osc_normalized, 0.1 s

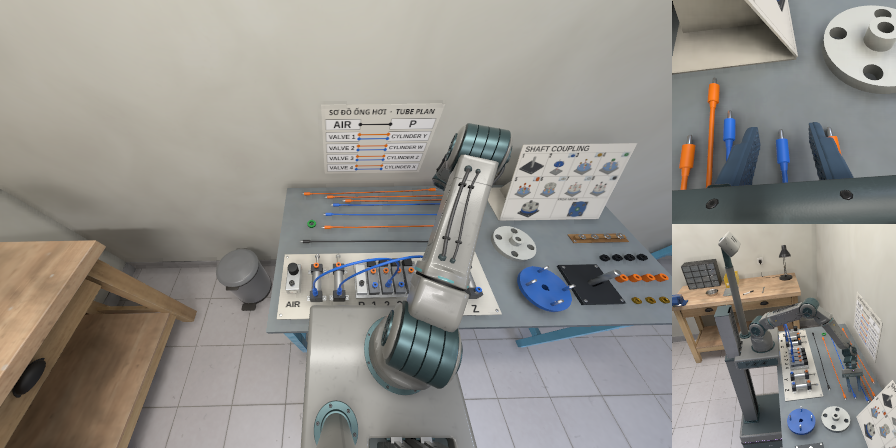R 584 -396 59, -2 -72 -70, -100 2 1, 44. Base. Head 0 54. Camera -4 150 759, 58 0 -81, 0 -100 0

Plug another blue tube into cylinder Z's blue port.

[0.007, 0.001, -0.031, 0.000, -0.001, 0.014, 0.59, 0.000, 0.000, 0.000, 0.000, 0.000]
